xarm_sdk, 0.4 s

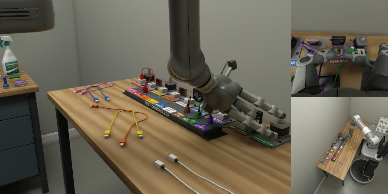R 642 -284 52, 75 -18 -64, -18 -98 7, 17, tips 0 -21 158, 30 119 161, 0 19 160, -30 121 160. Base. Camera -84 -749 378, 57 76 -31, 80 -60 -1
arm.set_servo_cartesian([641.6, -284.2, 51.5, 174.1, -50.2, -5.9])
arm.set_gripper_position(94)
arm.move_thumb(0.0, -21.0, 157.8)
arm.move_index(30.3, 119.4, 161.5)
arm.move_middle(0.0, 19.1, 159.8)
arm.move_ring(-30.3, 121.0, 160.2)
base.move(0.0, 0.0, 0.0)

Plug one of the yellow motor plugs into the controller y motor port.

arm.set_servo_cartesian([599.2, -267.2, 87.4, 173.0, -43.1, 1.1])
arm.set_gripper_position(112)
arm.move_thumb(0.0, -22.7, 157.9)
arm.move_index(30.3, 124.8, 157.1)
arm.move_middle(0.0, 20.4, 159.6)
arm.move_ring(-30.3, 124.8, 157.4)
